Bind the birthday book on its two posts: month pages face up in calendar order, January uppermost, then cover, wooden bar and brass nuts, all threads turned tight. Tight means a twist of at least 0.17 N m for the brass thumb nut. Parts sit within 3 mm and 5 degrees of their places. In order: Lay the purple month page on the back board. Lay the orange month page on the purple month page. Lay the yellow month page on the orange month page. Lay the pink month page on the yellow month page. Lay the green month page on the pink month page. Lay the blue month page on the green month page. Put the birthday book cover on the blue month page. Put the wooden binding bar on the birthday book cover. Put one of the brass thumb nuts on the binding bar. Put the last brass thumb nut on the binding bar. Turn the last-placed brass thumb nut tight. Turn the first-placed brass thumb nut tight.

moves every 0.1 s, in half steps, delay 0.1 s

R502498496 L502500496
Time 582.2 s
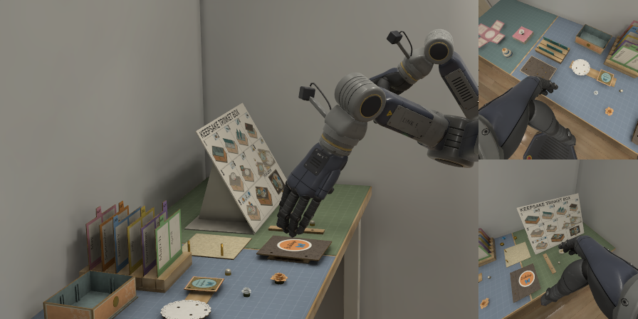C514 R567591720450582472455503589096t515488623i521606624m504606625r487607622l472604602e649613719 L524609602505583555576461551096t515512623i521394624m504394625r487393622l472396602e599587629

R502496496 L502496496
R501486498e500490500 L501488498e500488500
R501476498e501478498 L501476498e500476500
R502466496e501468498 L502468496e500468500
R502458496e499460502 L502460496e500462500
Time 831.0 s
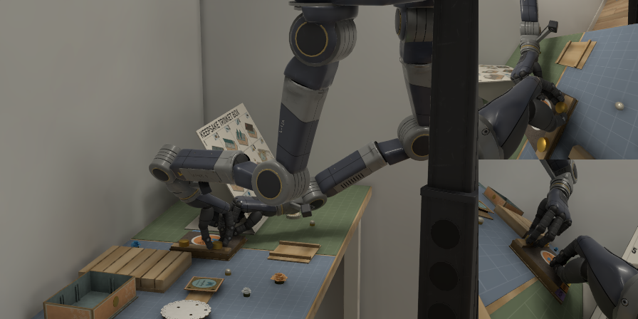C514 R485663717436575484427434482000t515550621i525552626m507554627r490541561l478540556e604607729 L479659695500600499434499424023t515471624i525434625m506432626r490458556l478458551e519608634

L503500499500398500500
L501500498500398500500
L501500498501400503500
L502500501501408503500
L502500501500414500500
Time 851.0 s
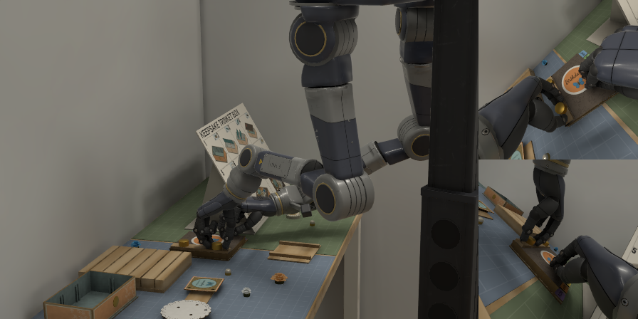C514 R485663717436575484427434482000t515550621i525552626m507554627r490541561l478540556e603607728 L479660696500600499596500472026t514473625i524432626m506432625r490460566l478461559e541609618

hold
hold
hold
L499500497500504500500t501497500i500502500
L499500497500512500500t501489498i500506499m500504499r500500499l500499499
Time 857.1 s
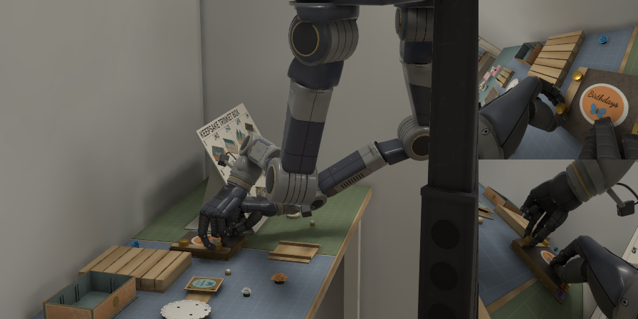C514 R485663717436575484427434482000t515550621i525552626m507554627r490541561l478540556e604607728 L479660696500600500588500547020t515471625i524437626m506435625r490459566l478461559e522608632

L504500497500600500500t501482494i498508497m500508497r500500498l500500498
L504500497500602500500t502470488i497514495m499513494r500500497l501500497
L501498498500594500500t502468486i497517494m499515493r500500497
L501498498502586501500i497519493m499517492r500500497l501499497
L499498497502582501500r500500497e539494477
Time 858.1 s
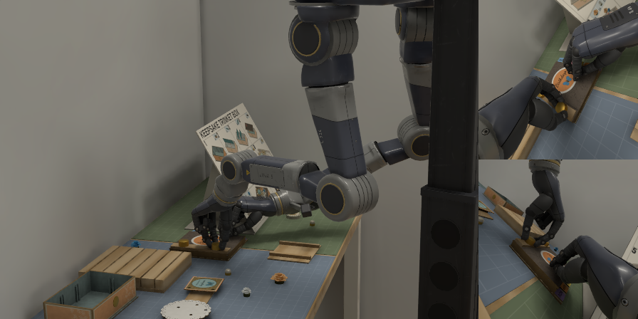C514 R485663717436575484427434482000t515550621i525552626m507554627r490541561l478540556e604607728 L479660695500600499559500419016t518467624i523436626m506437625r490459558l479460552e544608615

Lt496478491i499514495m500511495l500499499
Lt495479492r499499499l500499499
Lt495480492i498513496m500510495
Li498512496r500499499
L502494501t495480492r500499499
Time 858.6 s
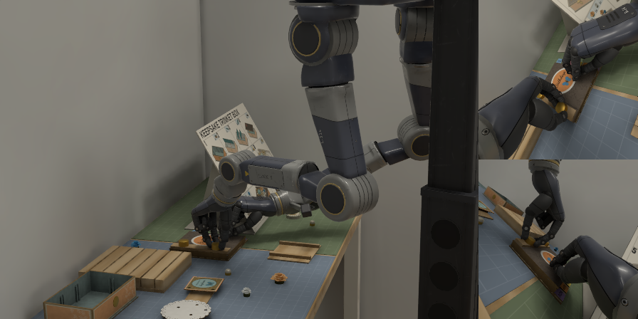C514 R485663717436575484427434482000t515550621i525552626m507554627r490541561l478540556e604607728 L479660695500600500559500420016t517468624i524437625m506437625r490458556l478458551e544608615

Lt495479492i498513496m500511495
Lt496478492m500512495
hold
hold
L500496500500498500500t497486495i498508497m500507497
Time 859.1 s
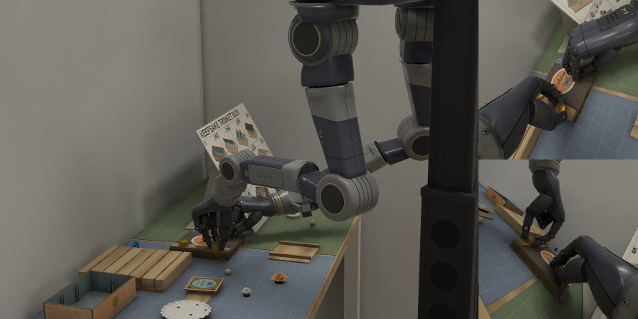C514 R485663717436575484427434482000t515550621i525552626m507554627r490541561l478540556e604607728 L479660695500600500559500420016t516468624i524437626m506437625r490457556l478458551e544608615

L500496500500490500500t499498499i500501499m500501499
L500496500500464500500t500501500i500499500m500499500
L500498500500440500500t500502500i500498500m500498500
L501500498500428500500t500503500i500496500m500497500
L500500500500420500500i500497500
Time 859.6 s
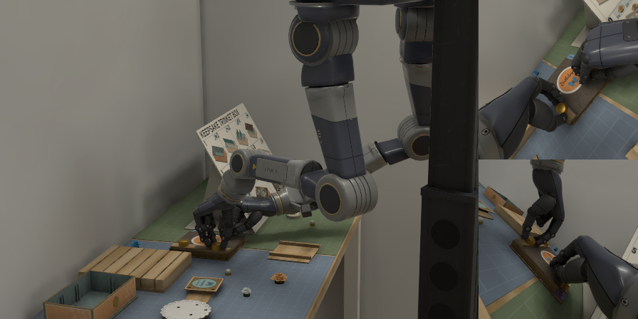C514 R485663717436575484427434482000t515550621i525552626m507554627r490541561l478540556e603607728 L479659696500600499586499449023t516471624i525434625m506434625r490457556l478458551e543608615

L500500500500414500500
L499500502500408500500r500501504l500502504
L499502502500402500500i499500500r500501503l500501503
L498500499500398500500r500502506l501502505
L498500499500398500500l501500503
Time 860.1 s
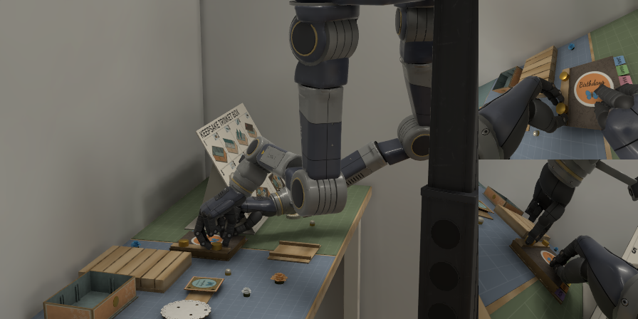C514 R485663717436575484427434482000t515550621i525552626m507554627r490541561l478540556e603607728 L479659696500600500594500535026t516473624i524433625m506432625r490459560l478460555e528609630

L502500501498432499500t499501500l500500503
L503500499498474499500r500500502l500500502
L502500496499494497500r500500502
L501500498r500500502l500500501
Lr500500502l501500501
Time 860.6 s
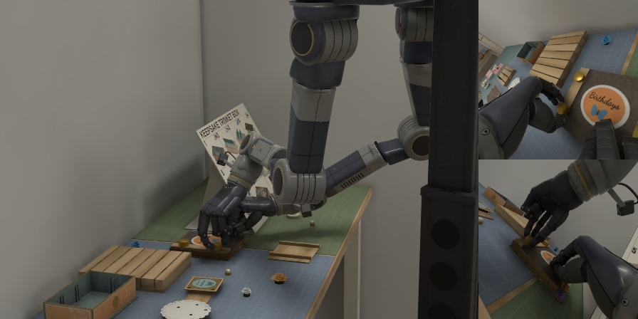C514 R485663717436575484427434482000t515550621i525552626m507554627r490541561l478540556e604607728 L479659696500600500578500562026t515474624i524433625m506432625r490460564l478460558e523608638

L500502500
Lr500500501
L501502498l500501501
L499504497
L499504497
hold
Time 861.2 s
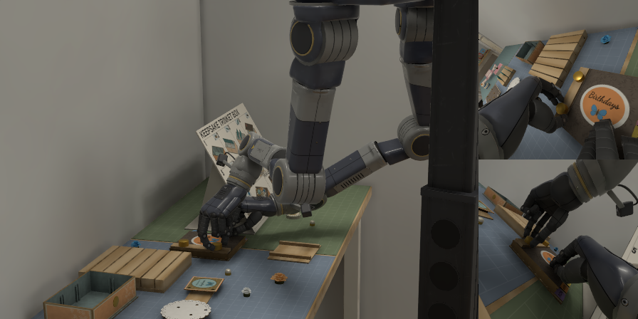C514 R485663717436575484427434482000t515550621i525552626m507554627r490541561l478540556e603607728 L479660696500600500579500562026t515474624i524433625m506432625r490460566l479461560e523608638

hold
L500500500500504500500t500496500i500505500m501504500
L498500499500514500500m501505500
L499498497500548500500t500496500i500506500m500505500
L499498497500584500500i500502499m500501499
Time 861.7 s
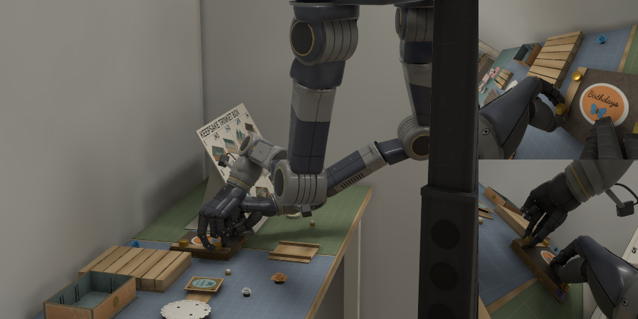C514 R485663717436575484427434482000t515550621i525552626m507554627r490541561l478540556e604607728 L479660696500600499588500547020t515472625i524437626m507436626r490460566l479461560e525609634

L502500496500600500500t501484496i499506498m499506497r500500498l500499498
L502500496502602501500t502472489i498512495m499511494r500500497l501500497
L499498497502596501500t502467485i497516493m499514493r500500497l501499497
L499498497500590500500t500469486i497517493m500513494r500500497l501499497
L498498499502584501500t497469486i497520493m500513495r500500497
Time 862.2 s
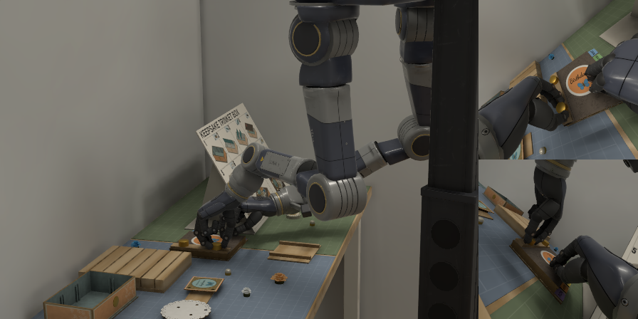C514 R485663717436575484427434482000t515550621i525552626m507554627r490541561l478540556e603607728 L479660695501600499591499459015t521468624i523436625m505439624r490460562l479460556e542609617

L498498499502578501500t495470487r500500497l500500498e511498483
L498498499500572500500t493471487i498520493m500512495r500500497l500500498
L500498500500550500500t492472488i499517494m501510495l500500498
L500498500502522501500t490475490i499515495m501509496r500499498l500499498
Lt489477491i499514496m501507497r500499498l500499498
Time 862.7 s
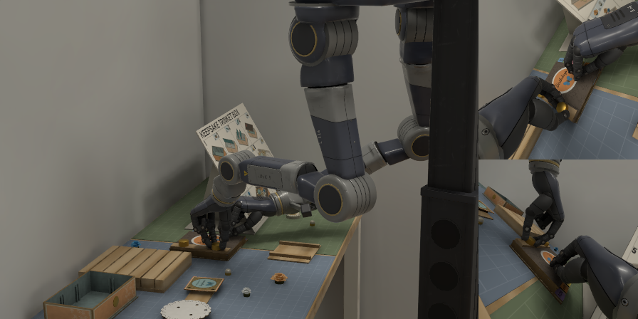C514 R485663717436575484427434482000t515550621i525552626m507554627r490541561l478540556e604607729 L478660695500600500560500420015t522468624i524437625m506440624r490460558l479460553e543609615

Lt488479492i498515495
Lt487481493i498514496m500507497r499499499l500499499
Lt488482493i498512496m500507497
Lt494488496i499508497m500504498r500499500
L499498497500496500500t499497499i500502499m500501499r501500500
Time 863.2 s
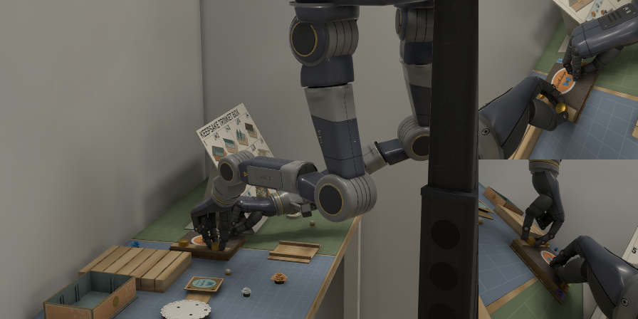C514 R485663717436575484427434482000t515550621i525552626m507554627r490541561l478540556e604607729 L479660696500600500559500420016t519469624i524437626m506438625r490458557l478458551e543609615

L499498497500484500500t501501500i500499500m500499500l500501500
L501500498500460500500t501502500i500498500m500498500r500501500
L503500499498440499500t500503500i500497500m500497500
L504500500498428499500t500503500i500497500m500497500
L502500501500422500500
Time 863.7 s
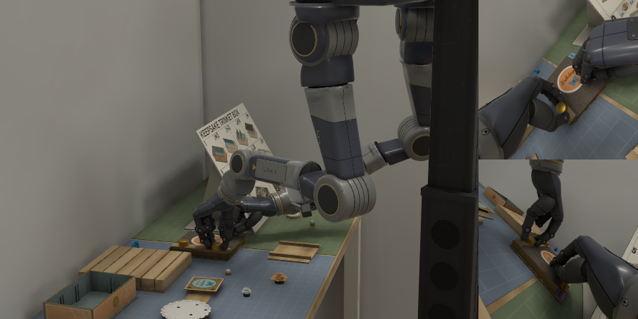C514 R485663717436575484427434482000t515550621i525552626m507554627r490541561l478540556e604607729 L479660695501600499587499451024t520473624i525433626m506434625r490459557l478459551e542609615

L499500502501420503500i500498500
L499500502499418502500r500500501l501500501
L499500502500416500500t498500500i499500500r500500503l501501503
L499500502500418500500t497500500m500499500r500501504l501501503
L500500500500446500500t496500500r500502503l500501502
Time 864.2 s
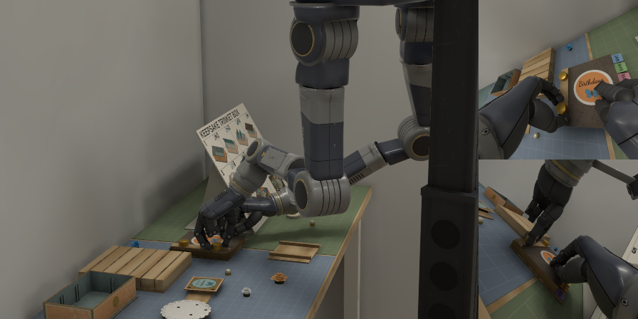C514 R485663717436575484427434482000t515550621i525552626m507554627r490541561l478540556e604607729 L479660696500600500596500527026t519474624i524432626m506433625r491460560l479460554e530610628

L500500500500480500500t497500500r500500505l501502503
Lt498500500
Lr500499503l500500502
L501500498t499498500i500503500m500503500r499500502l500499503
L501500498500502500500t499496500i500506500m500505500
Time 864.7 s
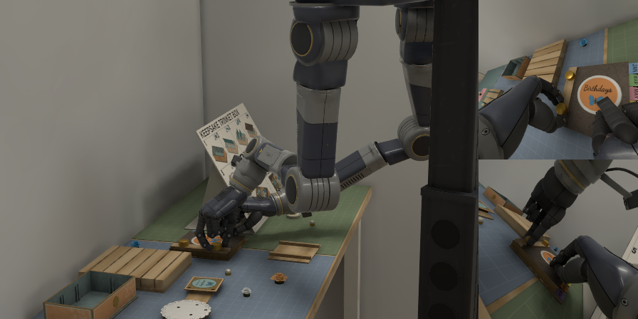C514 R485663717436575484427434482000t515550621i525552626m507554627r490541561l478540556e604607729 L479660696500600500594501535025t515473624i524433626m506433625r490460565l479461558e529610630

L501500498500508500500t500496500i500506500m500505500
L500498500501534498500t500499500i500505500m500505500
L501498498501566498500t501490497i499505498m500504498
L503498499500580500500t502477492i498511496m500510495r500500497l500500498
L503498499500584500500t502469487i498515494m499513493
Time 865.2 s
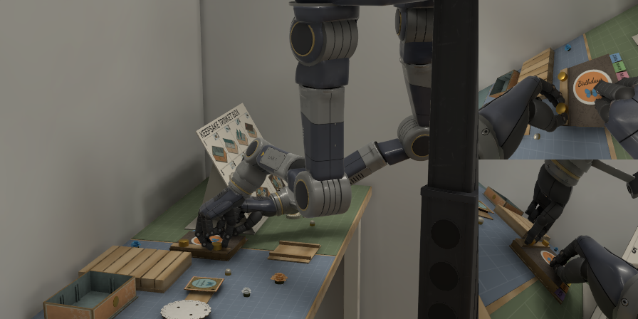C514 R485663717436575484427434482000t515550621i525552626m507554627r490541561l478540556e604607729 L479660695501600499600499494017t518469624i524437626m506438625r490460565l479461559e536610621

L501498498500584500500t500470487i498517493m499513493r500500497l501500497
L502498501502580501500t498470488i497519493m500513494r500500497
L501498503502556501500t495471488l501499498
L502498505502526501500t494472488m500509496r500500497l500500498
Lt492474489i499518494m500507497l500500498
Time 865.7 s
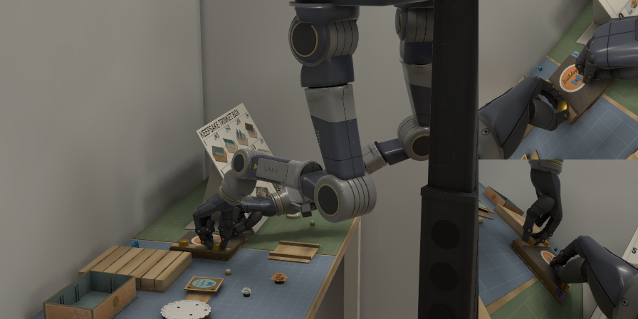C514 R485663717436575484427434482000t515550621i525552626m507554627r490541561l478540556e604607729 L478660695500600499581500442014t522468624i522435626m506442624r490460561l479460555e543608614

Lt491476491i499517495m500505498r500499497l500500498
Lt496481493i499516495r500500498
Lt497491497i499507498m500503498r500500499
L503496504t502500500i499499500m500501499r500500502l500500501
Lt501501500i499497500m500500499
Lt501502500i499496500m500499500r500500501
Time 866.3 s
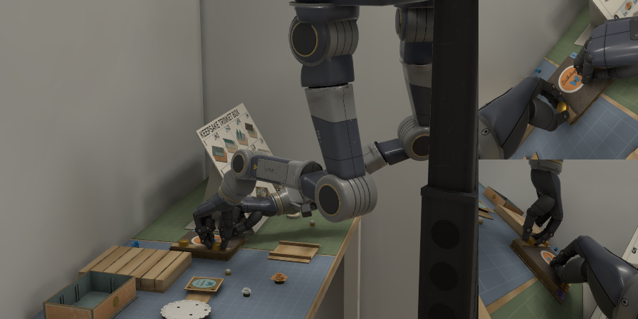C514 R485663717436575484427434482000t515550621i525552626m507554627r490541561l478540556e604607729 L479660695500600500581500441018t522470624i524434626m505440625r490460559l478460553e544608614

Lt500503500i499496500m500497500
Lt497507500i500494500m500491500r500500502l500500502
Lt495506500i500497500m501489500l501501503
Lt495504500r500500502
Lt496502500i500501499m501497500r500500502l501501502
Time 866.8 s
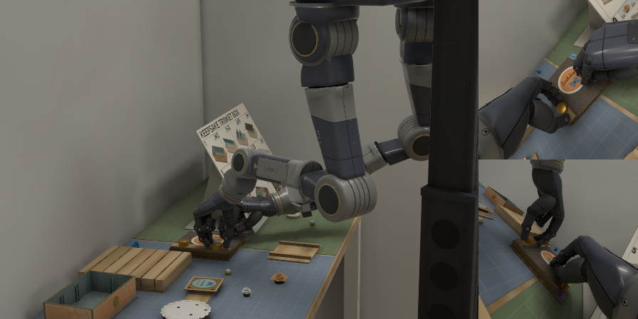C514 R485663717436575484427434482000t515550621i525552626m507554627r490541561l478540556e604607729 L479659696500600500580500441033t518477624i523428626m506429625r490460562l479461556e543608614

Lm500501500r500500502l500500502
Lr500500502
L500498500r500500502
L500488500l500500501
L501480498r500499501
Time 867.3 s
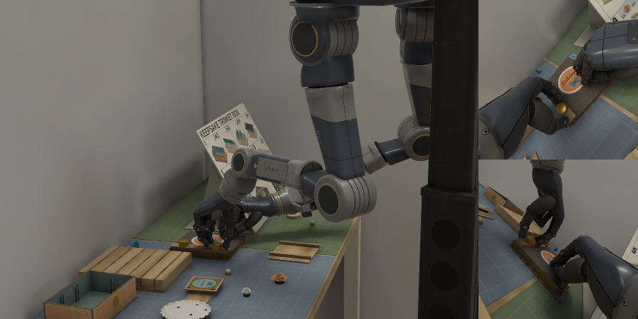C514 R485663717436575484427434482000t515550621i525552626m507554627r490541561l478540556e604607729 L479658696500600500580500441034t516478624i523429625m506429625r490460565l478461559e543608614

L501474498
L500468500r500500501
L500474500
hold
hold
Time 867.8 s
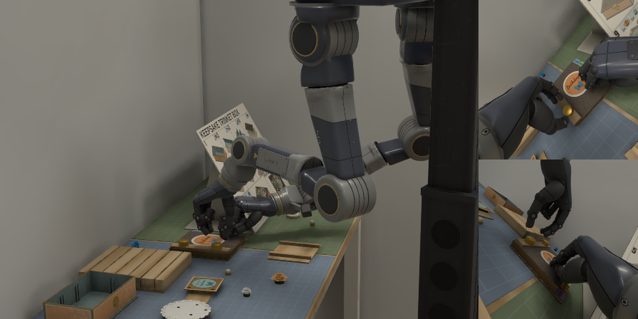C514 R485663717436575484427434482000t515550621i525552626m507554627r490541561l478540556e604607729 L479652695500600500580500441034t516478624i523429625m506429625r490460566l478461559e543609615

R504502502 L492464489
R504490502t500493502i499500500m499496498r500500501 L481430476
R502478501t500481504i500510501m500510500r500500502l500500502 L472426463
R503466499t500471503i501523500m500521500r500499503 L466434453
R507460499t500473501i501524499m500523499r500499503 L461436446
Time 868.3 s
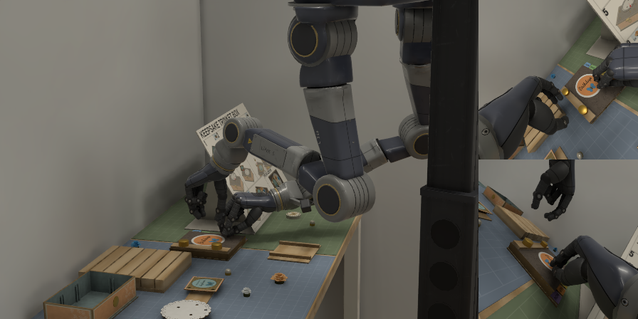C514 R485659718438577484426436482015t515532625i524561628m507563626r490541563l478540557e606606732 L473637688500600500580500441034t516478624i523429625m506429625r490460566l478461559e543609616

R511454501t500484500i499517498r500500502l500500501 L462442448
R515442506i499508498r500500502 L478466468
R522434514m500502500l501500501 L494490490
R541446537
R562464559l501499501
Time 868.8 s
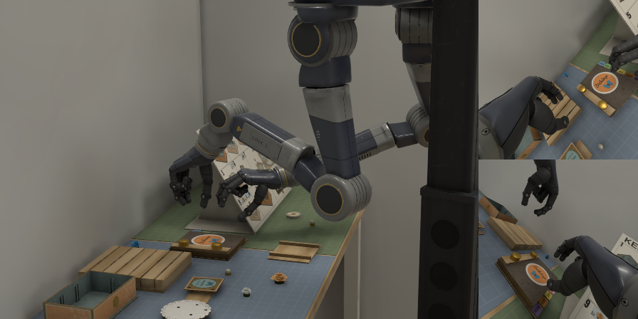C514 R491644722438577485425436482047t515516625i524577625m506578625r490540566l479540559e615599743 L467629681500600500580500441034t516478624i523429625m506429625r490460566l478461559e542609619

R569472570 L503500499
R569474572
R567474571e556456522
R563476565
R539486538
